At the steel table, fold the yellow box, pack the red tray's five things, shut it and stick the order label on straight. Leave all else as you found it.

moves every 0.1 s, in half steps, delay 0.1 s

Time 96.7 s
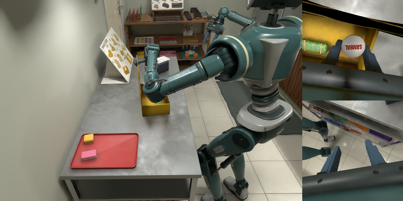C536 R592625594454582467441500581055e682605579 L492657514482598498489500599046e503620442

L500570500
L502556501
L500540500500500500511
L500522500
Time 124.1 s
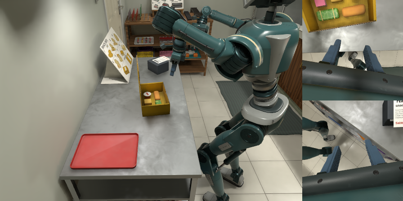C536 R568625596462582457425500566055e658605602 L528635510480598500526506597051e515548448

B512482551
B514479560
B516477567
B517475572
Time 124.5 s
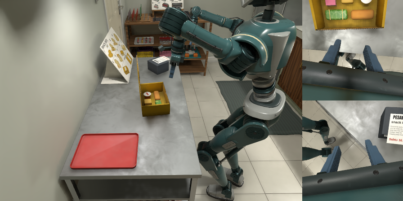C536 R553625594469582452416500554055e641605613 L525635504480598497512506599051e521548440

B519473578
B519472580
B520472582
B520473581
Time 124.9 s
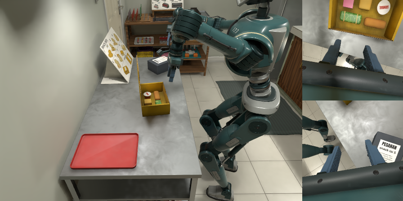C536 R530625588480582447406500534055e612605625 L523635493481598492489506599051e533548431

B519473580
B518474576
B517475571
B515478564
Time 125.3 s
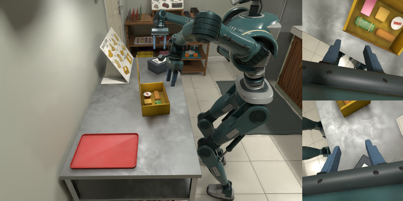C536 R508625575493582443401500512055e579605631 L523635482484598488467506594051e548548423

B513481555
B510484546
B508487537
B506491526
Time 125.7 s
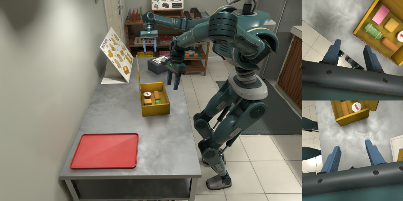C536 R494625563503582443400500495055e556605630 L524635474486598486452506587051e559548420

B503495515
hold
hold
hold
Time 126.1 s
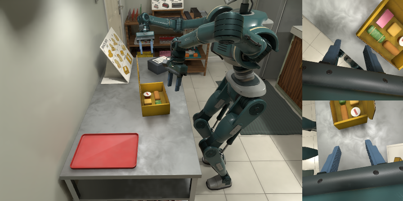C536 R491625559506582443401500490055e548605629 L525635471487598485447506585051e563548419

hold
hold
L500498497
L499496492499500502500
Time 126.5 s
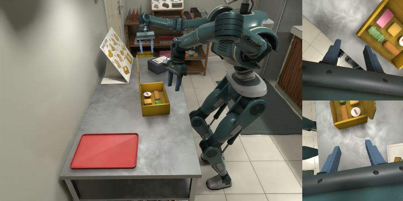C536 R491625559505582443401500490055e549605629 L525635471487598485447506585051e562548419

L495494482
L494490474496500502500
L491484464493500503500e521484490
L492478455492498504500e527480489
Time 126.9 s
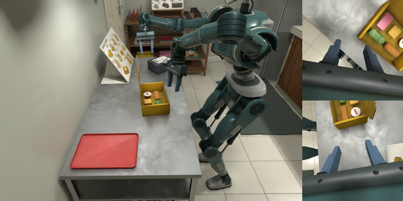C536 R491625559505582443401500490055e549605629 L525634468486598484447506585051e564547417

L491474447491498506500e534482482
L492472438491498506500e539484479
L494468432489498505500e545484478
L497466427489498505500e552484475
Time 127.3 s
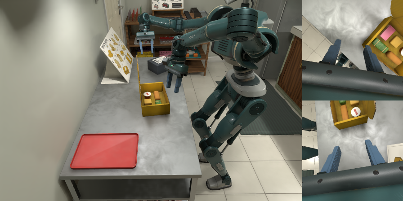C536 R491625559505582443401500490055e549605629 L523629457482596478446509584051e571543414

L502464423491498503500e557486474
L507462420491498503500e561490472
L511462418491498503500e567494471
L517466419e571500469
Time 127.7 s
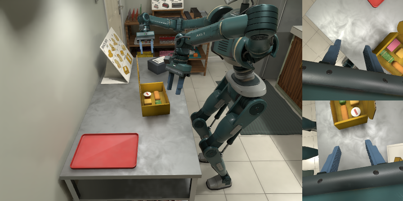C536 R491625559505582443401500490055e549605629 L523621441480594471444513582051e583541408

L522470423494500501500e571508469
L528474425e571514469
L532480430498502499500e571522469
L534486438501506498500e569530470
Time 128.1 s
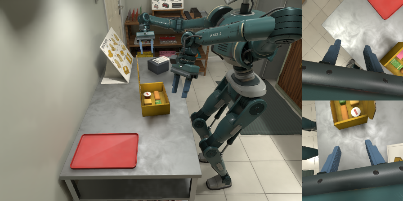C536 R491625559505582443401500490055e549605629 L528615425479592468444515581051e599543401

L534494448502508497500e564540471
L531500459505512496500e558548472
L529508469505516496500e550554474
L527514479508518496500
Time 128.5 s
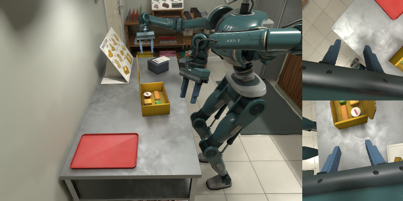C536 R491625559505582443401500490055e549605629 L535613414479594472450514585051e612551395

L520520492509522497500e532562478
L513522502509526497500e521566480
L507522515509532497500e510570482
L500522524508536496500e500572483
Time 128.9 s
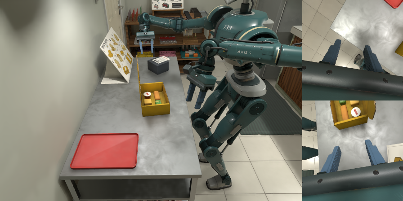C536 R491625559505582443401500490055e549605629 L539616411477596481462509592051e620564390

L493520534507538497500e485568487
L489518541506542499500e475564490
L484514547504544501500e470558494
L481510552502546501500e462554495
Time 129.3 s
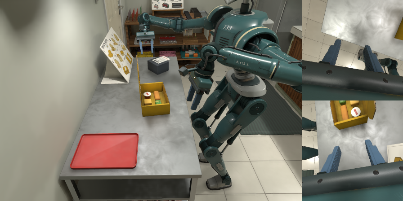C536 R491625559505582443401500490055e549605629 L538621418476597494492504600051e618579387

Re499498502 L479504554499548502500e457544499
L478500556498548503500e450532502
L476494559494552505500e446528504
L478490560491550506500e441518508
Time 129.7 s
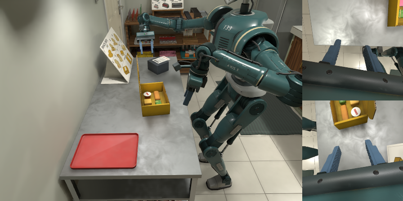C536 R491625559505582443401500490055e549604629 L534622429474597503525504597051e609588387

L481488552489546505500e445510508
L483486549488546504500e448500508
L485486546488544504500e448494512
L486484541485540504500e450494512
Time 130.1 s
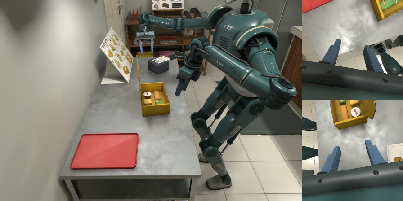C536 R491625559505582443401500490055e549604629 L530620440472596505557512581051e597590389

L489484536485536504500e455490512
L490484532485534504500e459486513
L492486529485530504500e466484510
L493486524487526505500e470484511
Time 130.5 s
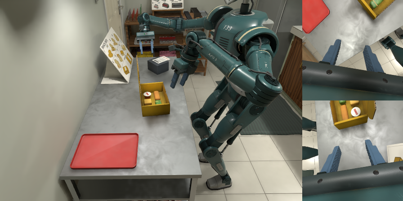C536 R491625559505582443401500490055e549604629 L527617448471596502576522561051e588588391

L495488521488522504500e474486509
L496490517489518502500e477488508
Re498498499 L496492512492516501500e483486507
L497492508492512501500e489486505
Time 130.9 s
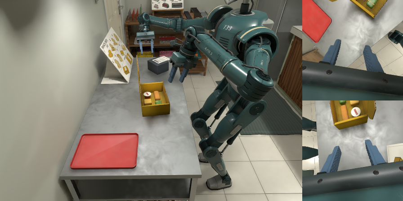C536 R491625559505582443401500490055e549604629 L526614453469595498585529545051e582585394

L498494506494508501500
L499498504497504500500
hold
L500500500
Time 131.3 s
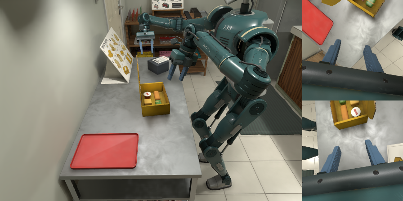C536 R491625559505582443401500490055e549604629 L525613454468595496587531538051e580583394

hold
hold
L478496536500502500491
L457492572500504503483
L446490594500504503500
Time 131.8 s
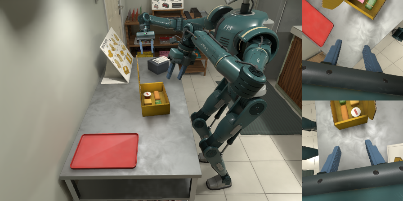C536 R491624559505582443401499490055e549604629 L523612459467594497587532537043e577583396

R495502497 L448488593500504503487
R471504468 L447488590500504503500
R444510437498498499500 L447490590500504503491e431484571
R433518421500498497500 L447490590502504504500
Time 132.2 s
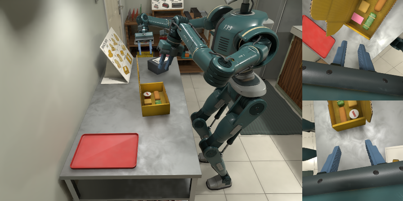C536 R487625555506582443401500490055e546604626 L511610478466594497588533534022e558582410

R439522423501498498487 L447490590502504504492
R458534431 L447488590502504504500
R474546440500500500472 L444490588500504503500
R490550454 L438490579500504503500
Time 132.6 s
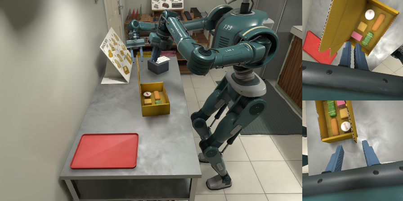C536 R476631540508582444401501488038e536604609 L500608497464593499588534532009e545579427

R498542467499500502467 L432492570500504503491
R503524482 L426492558
L421496547500502503500
R500500500 L424506532
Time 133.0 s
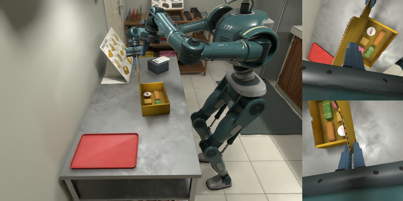C536 R475638534508582443401501488003e535608604 L485606511463593499589535531000e539576445

L436518519502502501500
L455534508
L474544502
L492542501
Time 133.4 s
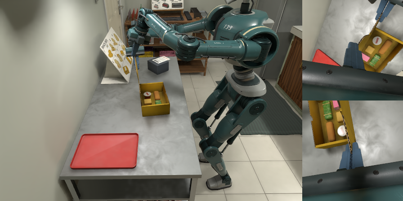C536 R476638534507582443401501488002e535608604 L474609514462593500588536530000e536577455

hold
L500502497
Le502492494
hold
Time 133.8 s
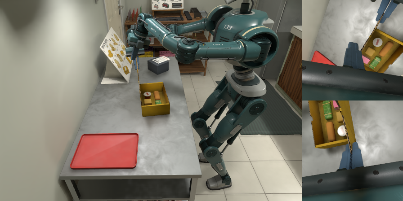C536 R476638534507582443401501488002e535608604 L473614514463593501589535530000e536580455

hold
L516498501
L535498505
L547502506
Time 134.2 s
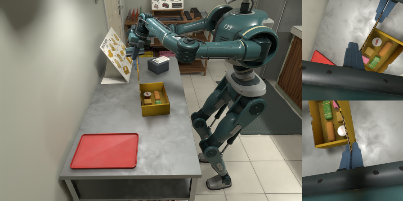C536 R476638534508582443401501488002e535608604 L475614515463593500589536530000e536579454

L550506506
L550518506
L545530505
L538546502
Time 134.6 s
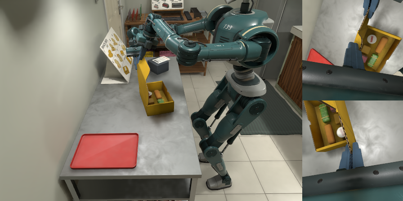C536 R476638533507582443401499486003e535608604 L485615516461592501588537530000e537580449

L527558499
L512562496
L503558495
L500540497
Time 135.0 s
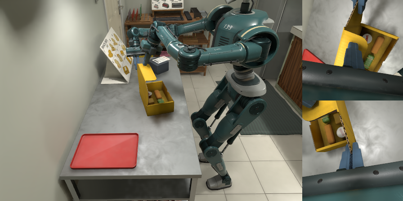C536 R476638533507582443401499487003e535608604 L489625517461592501588536530000e537586447

hold
hold
hold
L535496478506502495500e510500461
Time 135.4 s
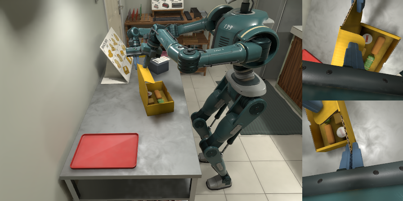C536 R476638533507582443401500487002e535608604 L488628516461592501588537530000e537587447

L568482455515504493514e524502420
L575476435519506491507e538508397
L565480428520506489514e547512398
L549488419521506490500e560518393
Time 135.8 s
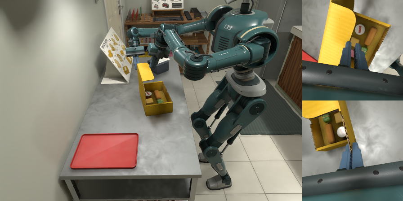C536 R476638534508582443401501488002e535608604 L501624507466593511591530530005e542588434

L535494412524508490519e572518394
L523500404525510488500
L515504401527508489515
L513506397527508489500
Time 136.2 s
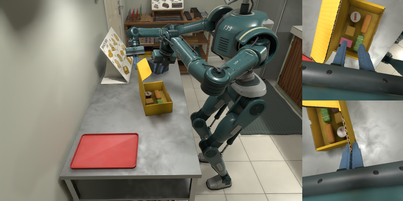C536 R476638534508582443401501488002e535608604 L508623489474592529594518529030e556592412

L512506399527508489513
L503506405524508490500
L491510411521508490506
L473512423517506493500
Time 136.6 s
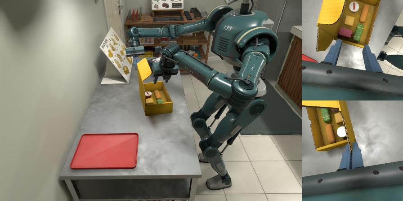C536 R476638534508582443401501488002e535608604 L509625468482586547597506525052e575595398

L458512434513504495500
L437514447509504497500e475504514
L429516458
L450510477
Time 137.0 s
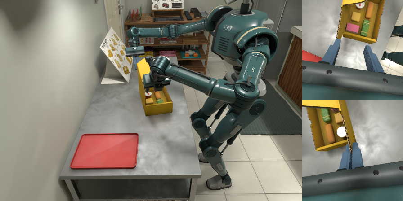C536 R476638534508582443401501488002e535608604 L499627455487582556598500522053e576597397

L480504493500500500503
hold
hold
hold
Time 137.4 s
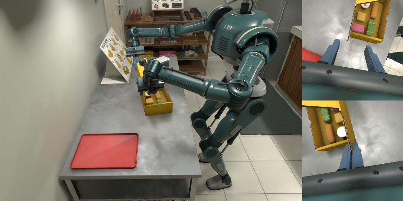C536 R475638534508582443401501488002e535608604 L495628453488582556598500522056e572598400

hold
L485526519500502497486
L471550538500506493466
L473556542
L485542529
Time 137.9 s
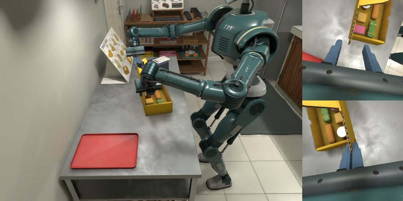C536 R476638534507582443401501488002e535608604 L492633457491582557598497520042e568600403

L495522514500500500500
hold
L499500502
L500500500500500500478
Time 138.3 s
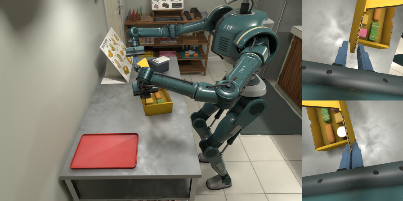C536 R475638534508582443401501488002e535608604 L490639461492582557598496519022e565602406

hold
hold
hold
hold
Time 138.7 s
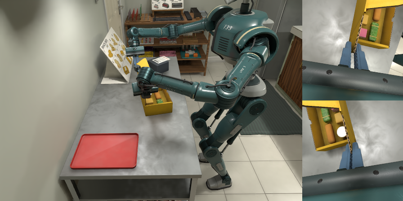C536 R475638534508582443401501488002e535608604 L490639461492582557598496519008e565602406

hold
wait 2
R507500500500516500507 L506500502500484500507
R513500499501532498500 L512500504500468500500
R517500500503540500500 L517498507499462502500
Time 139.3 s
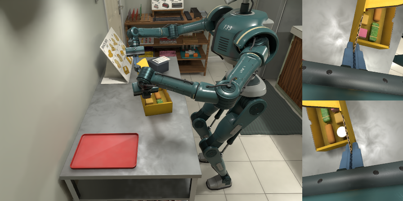C536 R476638534506582443400501492002e536609605 L490639461490582556597496523002e566602405

R517500497501540498500 L515498506499462502500
R517500497500540500500 L514500508500462500500e530488477
R518502495500540500500 L513500509500462500500
R516502494500540503500 L515500510499462502500
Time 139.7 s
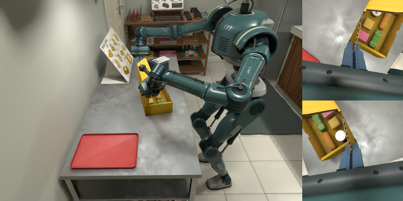C536 R479638534489582444402501521003e540611614 L493639462474582550587498549003e574601399

R516502494500538503500e514502522 L514500512499462502500
R517502493499538502500e510500517 L514500512500464503500
R517502493499540502500 L514500512500464503500
R516504491499540504500 L512500514500462503500
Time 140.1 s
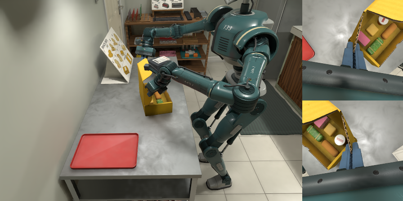C536 R483638533472581449412499548003e544612619 L496639464459582540570500571003e578600397

R516504491498538506500 L512502514500462503500
R516504491497538508500 L511502515501462506500
R514506490495538507500 L511504515501464506500
R514506490495538507500 L511504515501464506500
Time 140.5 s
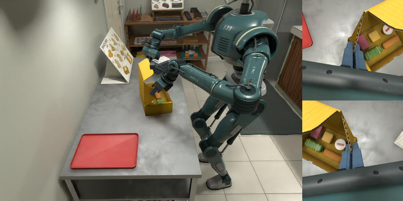C536 R486638531455579458429497570003e545615619 L499639467447580527548502588003e579601396

R515506489494538508500 L511504515501462506500
R515508489493538510500 L511506515503462507500
R515510489492536511500 L510506514503464509500
R516510491491536513500 L509508516504466512500e474522523
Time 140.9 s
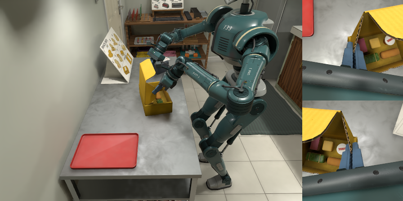C536 R489639529440574470451496587003e545619615 L501640470436576512523504597003e575604399

R516512491491536513500 L509508516504464512500
R516514491491534516500 L510508517504464512500
R517518493489530519500 L511508515504466515500
R519522494488524524500 L512510514505470518500
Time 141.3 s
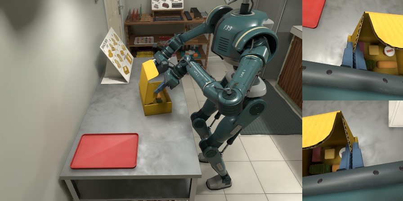C536 R492641527428566481473498596003e546626609 L503641472429570498500503600003e569610405

R519526497489520526500 L514512512504472522500
R520530499489512529500e529532503 L514516512503476527500
R518534503491504530500e533526516 L513518509501482530500
R517536504494500533500e535524520 L515522506499490533500
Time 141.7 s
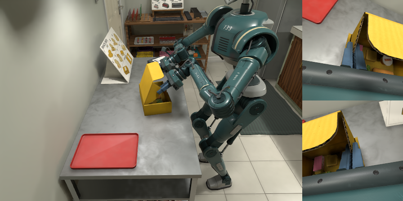C536 R496644526412546488489504599003e551634606 L506644476420557482477499597003e566619413

R515536506497498532500e535522520 L517524504496496534500
R513536506497496532500e532518517 L516524501493500534500
R511536508499496529500 L514524500492502533500
R507526505500498517500 L513526499490502532500
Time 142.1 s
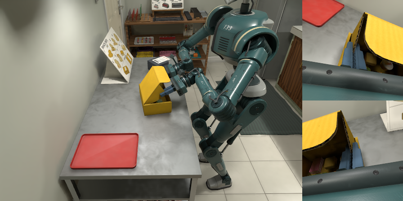C536 R500650526403521485486505599003e558638610 L509649477409534478474495597003e570626415

L512524501491502528500e510518507
R500508503500500497507 L507516500495502518500e502508504
hold
hold
